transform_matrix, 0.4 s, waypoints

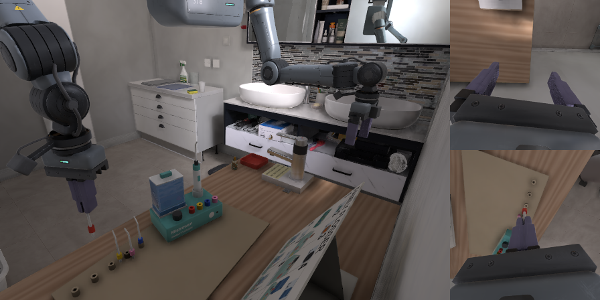R 329 -533 1014, 0 -1 -100, -76 -65 0, 3. L 518 265 1013, 0 0 -100, 0 100 0, 94. Base. Camera 823 -595 1320, -69 60 -41, 65 76 0
right matrix: 0.647 -0.762 0.004 0.329 -0.762 -0.647 -0.006 -0.533 0.007 0.001 -1.000 1.014; gripper: 0.003
left matrix: -1.000 0.000 0.000 0.518 0.000 1.000 -0.001 0.265 0.000 -0.001 -1.000 1.013; gripper: 0.094
base: 0.000 0.000 0.000

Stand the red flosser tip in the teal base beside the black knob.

right matrix: 0.394 -0.919 0.000 0.327 -0.919 -0.394 -0.002 -0.504 0.002 0.001 -1.000 1.019; gripper: 0.000
left matrix: -1.000 0.000 0.000 0.517 0.000 1.000 0.000 0.266 0.000 0.000 -1.000 1.013
